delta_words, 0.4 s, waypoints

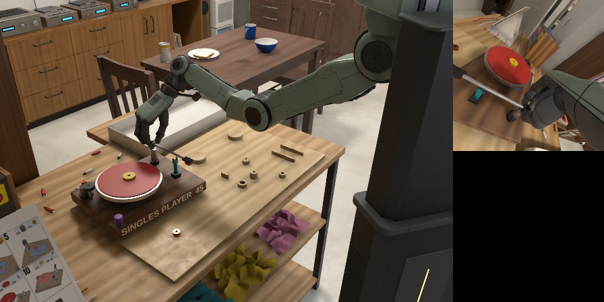R -245 723 1268, -10 99 4, -79 -5 -61, 11, tips 19 41 148, 30 71 150, 8 71 150, -14 52 67. Base. Camera 869, 0 52 86, 100 0 0

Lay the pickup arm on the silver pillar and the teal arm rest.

R right 1 tipaway 1 cw 3 tipleft 1 close 11t502521493i498489496m500490496r500500500 B500500500
